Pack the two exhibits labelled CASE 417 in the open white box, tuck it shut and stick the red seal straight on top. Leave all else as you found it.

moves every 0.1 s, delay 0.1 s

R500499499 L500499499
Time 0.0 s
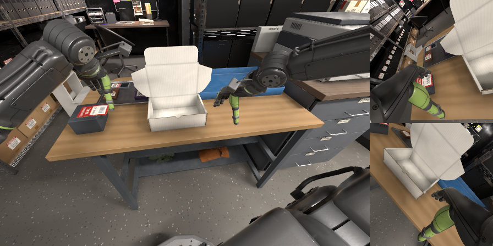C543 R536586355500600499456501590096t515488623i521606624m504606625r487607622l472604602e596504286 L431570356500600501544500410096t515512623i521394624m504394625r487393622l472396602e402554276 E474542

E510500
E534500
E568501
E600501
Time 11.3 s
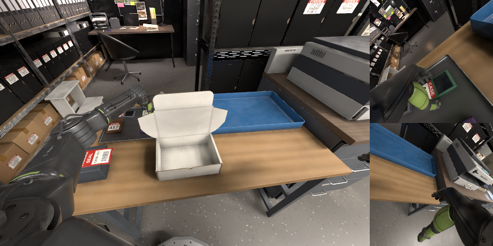C543 R614586290499600500534501594096t515488623i521606624m504606625r487607622l472604602e607504198 L445635415500600501514501401053t515488624i521420625m504419625r488419622l473421610e415582321 E520543

Lt500493500i500502500m500499500r500501500
Lt500485498i500504499m500499499r500501500
L499496500t500481498i500507499m500504499
L499492500i500508499
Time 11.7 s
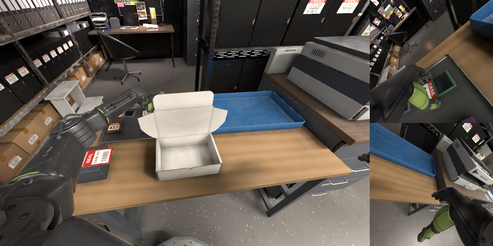C543 R614586290499600500534501594096t515488623i521606624m504606625r487607622l472604602e607504198 L445635415500600500514500401052t516486624i521420625m504419625r487420622l472422609e415582321 E520543

L500483499t500482498i500512499m500506500r500503499l500503500
L500474499
L500467499e496485503
L500465499t500482497
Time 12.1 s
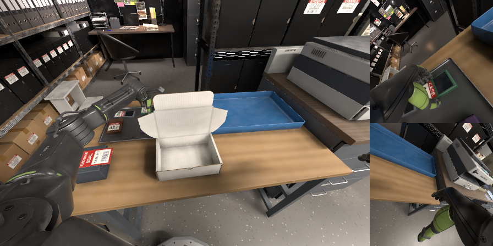C543 R614586290499600500534501594096t515488623i521606624m504606625r487607622l472604602e607504198 L445627415500600500514500401051t516486625i521421626m504420626r487420622l472424609e414580321 E520543

L500477499
L500492499
hold
hold
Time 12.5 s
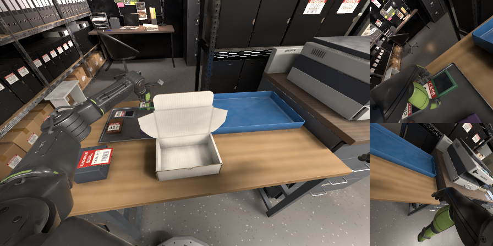C543 R614586290499600500534501594096t515488623i521606624m504606625r487607622l472604602e607504198 L445620415500600500514500401051t516486625i521421626m504420626r487420622l472424609e413576322 E520543

hold
L498492494500502500500
L495486487500503500500
L489486473500507500500
L484489459500511500500
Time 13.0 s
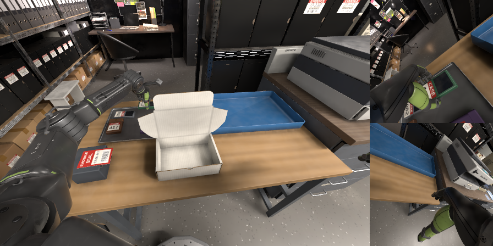C543 R614586290499600499534501594096t515488623i521606624m504606625r487607622l472604602e607504198 L444618412500600500511500401051t516486625i521421626m504420626r487420622l472424609e410575321 E520543

L481491451500512500500
L480493449500513500500
L480494448499514500500t499482497r501502500
L481494448499514499500
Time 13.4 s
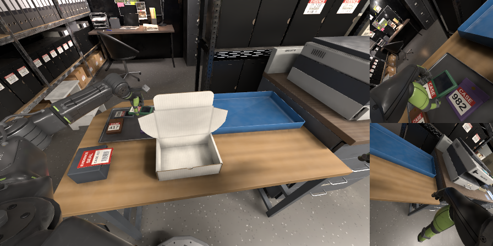C543 R614586290499600500534501594096t515488623i521606624m504606625r487607622l472604602e607504198 L437614393499600501494501400051t516486625i521421626m504420626r487420622l472424609e391572307 E520543

L481493449499514499500
L482493449499514500500
L486494448500513500500
L492496446500513499500e484467456
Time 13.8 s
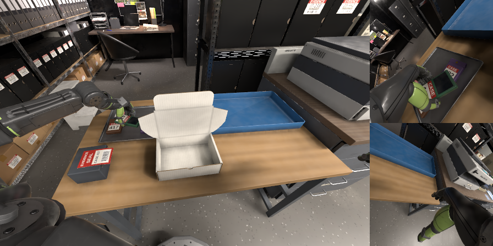C543 R614586290499600500534501594096t515488623i521606624m504606625r487607622l472604602e607504198 L429612371499600500474500404051t515487624i521421626m504420626r488420622l472424609e376560288 E520543

L500497446499514499500
L505498446499514499500
L507499446499514500500
L508499446499514500500
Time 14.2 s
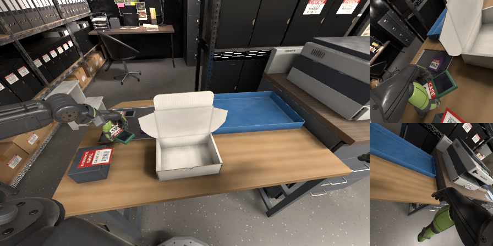C543 R614586290499600500534501594096t515488623i521606624m504606625r487607622l472604602e607504199 L428611348500600501455500411051t515487624i521421626m504420626r488420622l472424609e371546269 E520543

L509499447500514499500
L511499451500514499500
L521499466499514500500
L533500484499514500500
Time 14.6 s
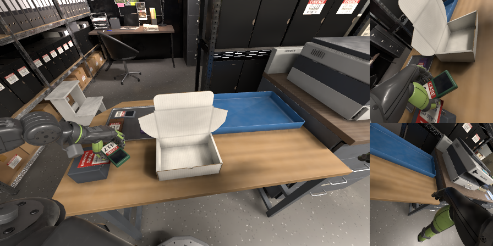C543 R614586290499600500534501594096t515488623i521606624m504606625r487607622l472604602e607504199 L432611326500600501437500422051t515487624i521421626m504420626r488420622l472424609e372536253 E520543

L544501500499514500500
L551500510499513500500
L554500514500513499500
L554499514500514499500
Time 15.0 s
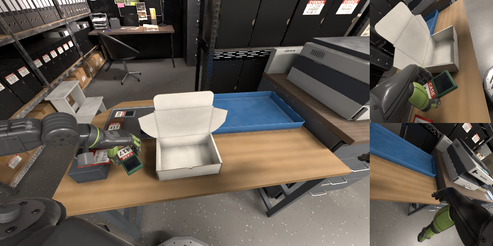C543 R614586290499600500534500594096t515488623i521606624m504606625r487607622l472604602e607504199 L449611323499600500423499437051t514487624i521421626m504420626r488420622l472424609e371544267 E520543

L554499513500514500500t501481498i499510499m500505499
L554499513500513500500
L554499512500513500500e536539555
L553500512500514500500
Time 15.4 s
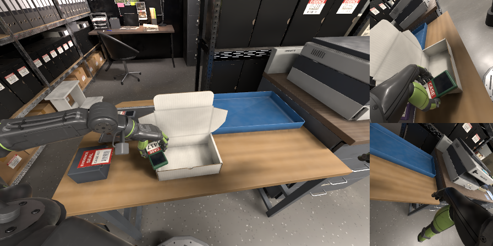C543 R614586290500600500534501594096t515488623i521606624m504606625r487607622l472604602e607504198 L469612328499600500413499451051t515486625i521421626m504420626r488420622l472424609e380565294 E520543

L553499512501514499500
L553500511501514499500
L552501511500513500500
L548503510500512500500
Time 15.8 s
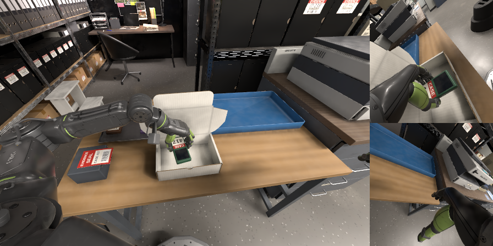C543 R614586290500600500534501594096t515488623i521606624m504606625r487607622l472604602e607504198 L495612334500600500404500473051t515486625i521420626m504420626r488420622l472424609e399577313 E520543

L534514507501509499500
L518527503501505499500
L506537501500502499500
L500538499
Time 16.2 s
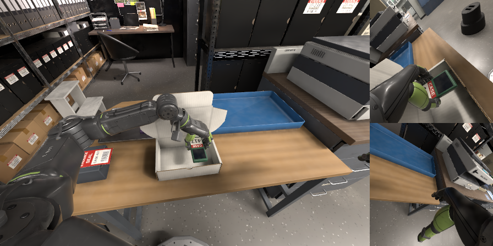C543 R614586290499600500534501594096t515488623i521606624m504606625r487607622l472604602e606504198 L510619338499600500401499486051t515486625i521420626m504420626r488420622l472424609e414583321 E520543

L498533499e498511494
L499526499e498507496
L499516500
L499509500
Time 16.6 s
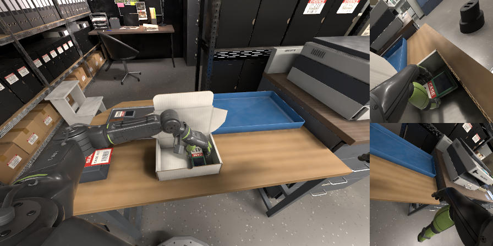C543 R614586290499600500534501594096t515488623i521606624m504606625r487607622l472604602e607504198 L511633338500600500401500487051t515486625i521420626m504420626r488420622l472424609e414589318 E520543

L499504499
hold
L499501499
hold
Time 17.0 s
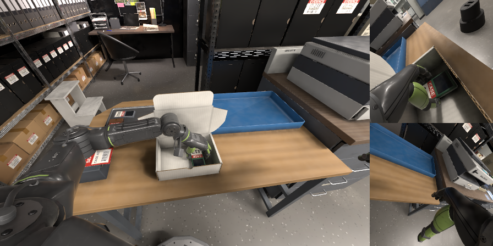C543 R614586290499600500534501594096t515488623i521606624m504606625r487607622l472604602e607504198 L511636338500600500401500486051t515486625i521421626m504420625r488420622l472424609e414589318 E520543

Lt501486498i500508499m500504499r500502500
Lt500495500i500503500m500501500r500501500
L499499499t500501500i500499500m500499500r500499500l500499500
L499493499t500503500i500497500m500497500r500496500l500496500
L499484499t500505500i500495500m500495500r500494500l500494500
L499469500t500509500i500491500m500492500r500493500l500486500
L498460500t500506500i500494500m500495500
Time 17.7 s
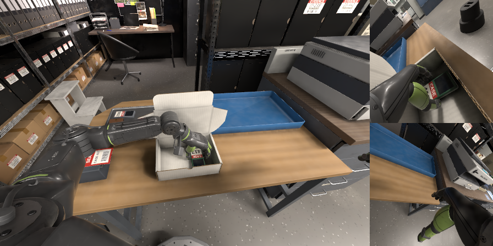C543 R614586290499600500534501594096t515488623i521606624m504606625r487607622l472604602e607504198 L511633338500600500401500486058t515490625i521417626m504417625r488416622l472421609e414588318 E520543

L493457499501500500500t500502500
L484461498
L468474495502500501500
L454489494503500501500
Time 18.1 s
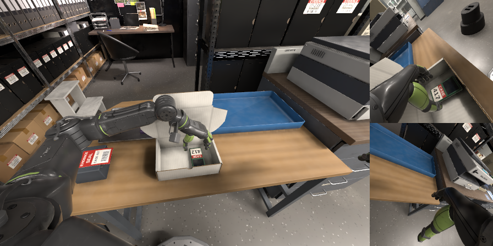C543 R614586290499600500534501594096t515488623i521606624m504606625r487607622l472604602e607504198 L507616338500600501401500486068t515495625i521411626m504412625r488411622l472410609e411581320 E520543

L446497493503500500500
L445500492503500500500
L445500493503500501500
L444500493503500501500
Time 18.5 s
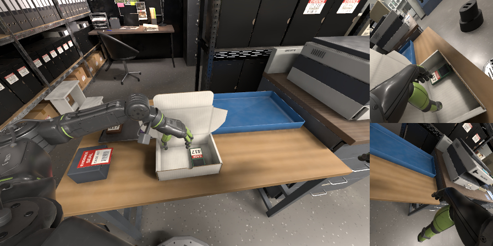C543 R614586290499600500534501594096t515488623i521606624m504606625r487607622l472604602e607504198 L486613335499600506401500486068t515495625i521411626m504412625r488411622l472410609e392574308 E520543

L445500493503500500500
L445500493503500500500
L444501493503500501500
L444501494503499501500
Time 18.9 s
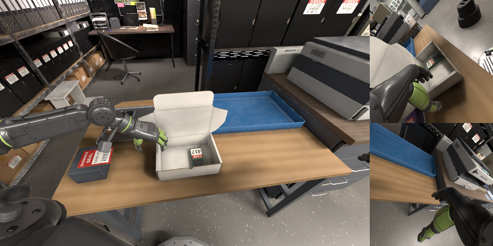C543 R614586290499600500534501594096t515488623i521606624m504606625r487607622l472604602e607504198 L465613333499599510401500486068t515495625i521411626m504412625r488411622l472410609e376560287 E520543

L447500500504499501500e491469459
L452500509504500501500e495484471
L459501523503501501500
L466502536503501501500
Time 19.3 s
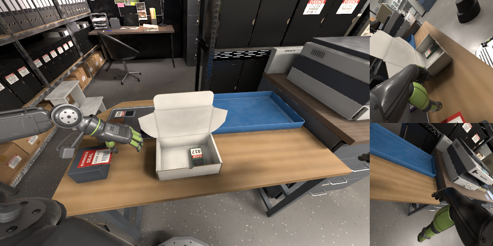C543 R614586290499600500534500594096t515488623i521606624m504606625r487607622l472604602e607504199 L440614333498599517401500485068t515495625i521411626m504412625r488411622l472410609e371546269 E520543

L470502545503500501500
L471501547503500501500
L471500547504500501500
L471500546504500501500
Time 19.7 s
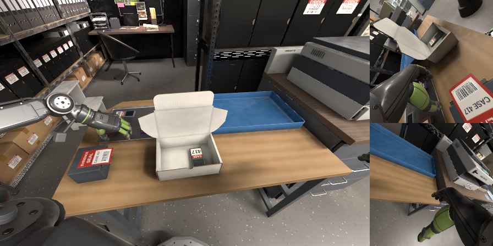C543 R614586290499600500534501594096t515488623i521606624m504606625r487607622l472604602e607504199 L427614348497598520401500486068t515495625i521411626m504412625r488411622l472410609e372551275 E520543

L471500547504499501500
L471500547504499501500
L471501546504500501500
L472502544504500501500
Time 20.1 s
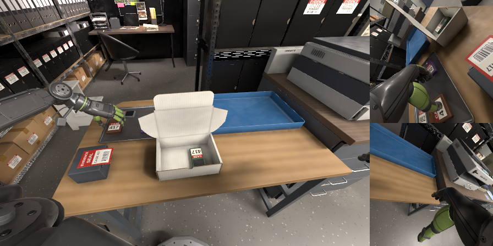C543 R614586290499600500534501594096t515488623i521606624m504606625r487607622l472604602e607504198 L412615371497596526401500485068t515495625i521411626m504412625r488411622l472410609e376559286 E520543

L479508534503499501500
L486515522502499502500
L492516511
L497513503501500501500
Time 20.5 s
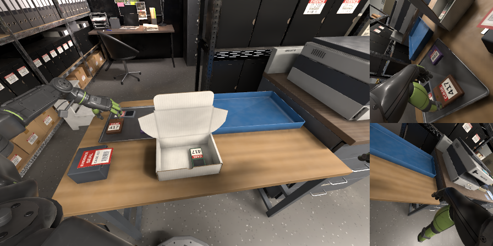C543 R614586290500600500534501594096t515488623i521606624m504606625r487607622l472604602e607504198 L403619386496595530401500485068t515495625i521411626m504412625r488411622l472410609e383567298 E520543

L500507499
hold
hold
hold
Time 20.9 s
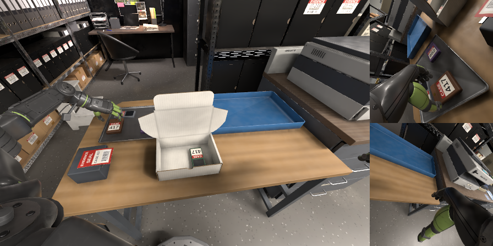C543 R614586290500600500534501594096t515488623i521606624m504606625r487607622l472604602e607504198 L402623387495595530401500485068t515495625i521411626m504412625r488411622l472410609e384568299 E520543

L501503500t500508500i500492500m500492500r500492500l500492497
L502508499
L503513499500499500500
L503516499
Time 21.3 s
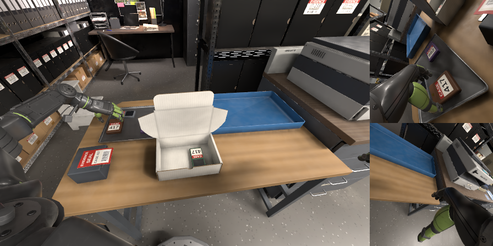C543 R614586290499600500534501594096t515488623i521606624m504606625r487607622l472604602e607504198 L402625387495595530401500485082t515502625i521404626m504405626r488404622l472404606e384569299 E520543

L502517499
L501517499
L501515499
L501513499
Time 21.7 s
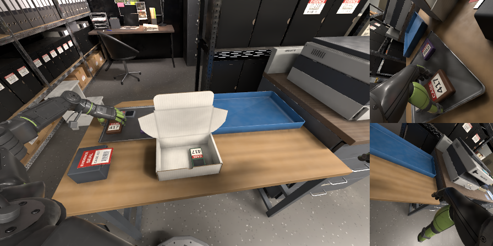C543 R614586290499600500534501594096t515488623i521606624m504606625r487607622l472604602e607504198 L403633387495595530401500484084t514503625i521404626m504404625r488404622l472403606e385571299 E520543

L500509499500500500500t501498500
hold
Lt504496500
hold
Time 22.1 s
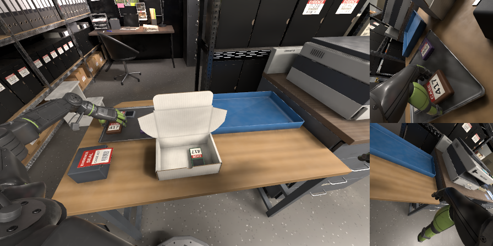C543 R614586290499600500534500594096t515488623i521606624m504606625r487607622l472604602e607504199 L403634387493595531401499484087t512506624i521404626m504404625r488404622l472403606e384572300 E520543

Lt504491501i500504500m500506500r500505500l500505502
L499500500t503484501i500510500m500512500r500511500l500511503
L500494500i500510500m500512500r500511500
L501493501t502488501i500510500m500499500r500505500l500508501
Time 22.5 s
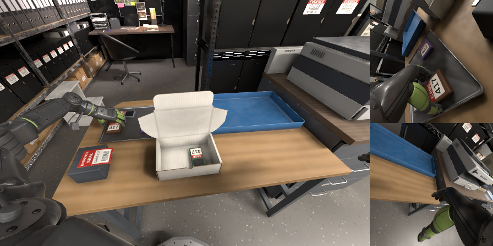C543 R614586290499600500534501594096t515488623i521606624m504606625r487607622l472604602e607504199 L403634387493595530401498484071t514497624i521410626m504411626r488412622l472411609e385572300 E520543

Lt500496501i500499500m500501500r500502500l500501500
Lt499490500i500501500m500503499l500499500
Lt500484499i500506500m500507499
L501495499t500484499i500508500
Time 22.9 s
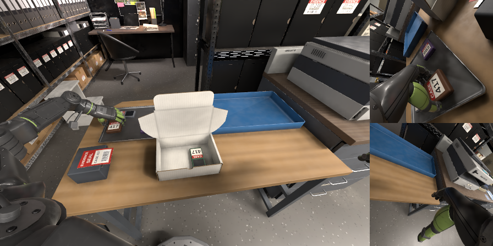C543 R614586290499600500534501594096t515488623i521606624m504606625r487607622l472604602e607504198 L403633387495595530401500484069t515495625i521410626m504411626r488415622l472414609e385571299 E520543

L500492499t500484499i500510500m501509499r500502500l500501500
L500483499t500484499i500510500m501510499l500502500
L500475499i500510500r500502500e496488497
L500467499
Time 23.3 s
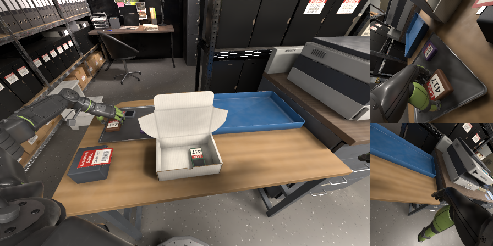C543 R614586290500600500534501594096t515488623i521606624m504606625r487607622l472604602e607504198 L403628386495595531401500484065t515493624i521412626m504412625r488416622l472415609e384570299 E520543

L501466499
L501477500
L501491500
hold
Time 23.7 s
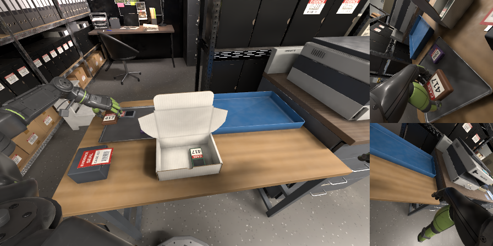C543 R614586290499600500534501594096t515488623i521606624m504606625r487607622l472604602e607504198 L403617387495595531401500484065t515493624i521413626m504413625r488417622l472415609e383566298 E520543

hold
L501499499
hold
L503497495
L508494488500501500500
